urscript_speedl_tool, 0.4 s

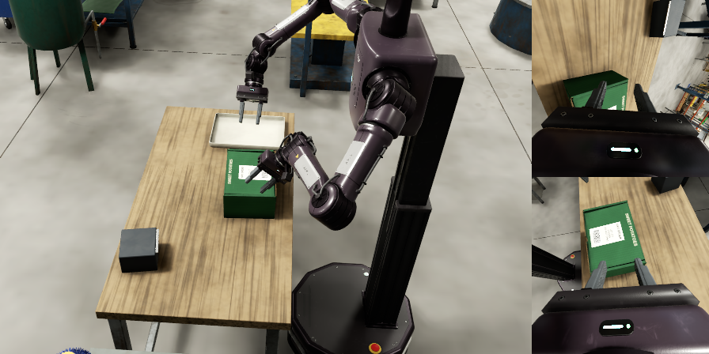R -23 1115 1635, -10 71 -70, -99 0 14, 50. L 7 1136 1307, -61 79 3, -79 -62 4, 50. Base. Camera 1332, 2 65 76, 100 -3 0

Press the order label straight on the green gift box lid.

halt
